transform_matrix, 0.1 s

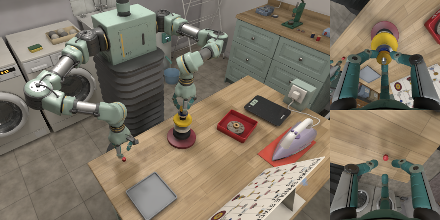R 435 -302 75, 0 0 -100, -16 -99 0, 37, tips 0 -27 147, 23 13 147, -23 13 147. L 497 5 210, -1 0 -100, 13 99 0, 27, tips 0 21 145, 21 -12 146, -16 -10 146. Base. Camera 1085 -547 941, -59 44 -68, 60 80 0
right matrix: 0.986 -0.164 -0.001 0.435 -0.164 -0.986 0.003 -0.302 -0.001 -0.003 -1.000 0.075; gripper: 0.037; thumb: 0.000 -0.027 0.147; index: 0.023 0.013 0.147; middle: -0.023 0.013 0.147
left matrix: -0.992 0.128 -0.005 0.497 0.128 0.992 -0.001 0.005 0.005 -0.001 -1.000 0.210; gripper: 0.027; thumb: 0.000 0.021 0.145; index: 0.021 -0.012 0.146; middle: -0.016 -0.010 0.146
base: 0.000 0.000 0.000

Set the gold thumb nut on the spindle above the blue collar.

right matrix: 0.986 -0.164 0.000 0.435 -0.164 -0.986 0.004 -0.302 -0.001 -0.004 -1.000 0.075; gripper: 0.038; middle: -0.023 0.014 0.147
left matrix: -0.715 0.699 0.003 0.496 0.699 0.715 0.006 0.003 0.002 0.006 -1.000 0.209; gripper: 0.012; thumb: 0.001 -0.004 0.132; index: -0.014 0.006 0.121; middle: 0.019 0.006 0.119
